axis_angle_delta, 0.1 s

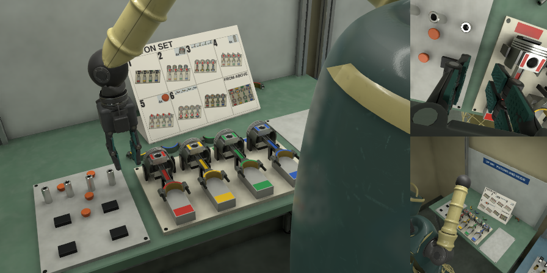R 707 126 113, -3 0 -100, -20 -98 0, 36. Base. Camera -108 410 675, 72 -46 -52, -56 -82 -5

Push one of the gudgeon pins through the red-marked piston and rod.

position: 2.5 4.9 -0.3; rotation: 0.58 -0.82 0.05 0.7
base: 0.0 0.0 0.0
